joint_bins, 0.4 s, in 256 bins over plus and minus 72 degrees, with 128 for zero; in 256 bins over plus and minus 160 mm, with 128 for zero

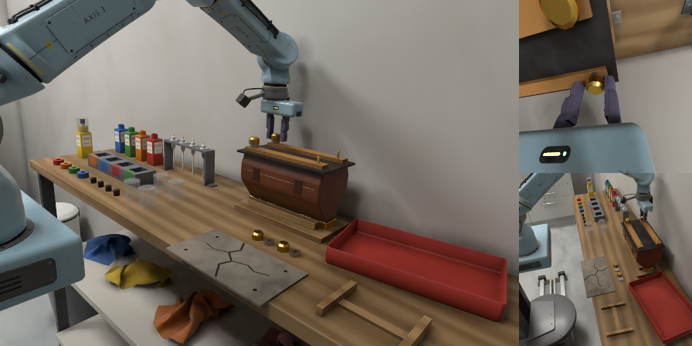R joints 8 46 3 73 -22 71 -25, 677 -69 185, 0 0 -100, 0 100 0, 33. Torso joints 540. Base. Camera -27 -654 350, 72 63 -28, 67 -74 5

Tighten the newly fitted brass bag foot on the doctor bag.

141 127 148 133 112 126 52 116 128 128 128 128
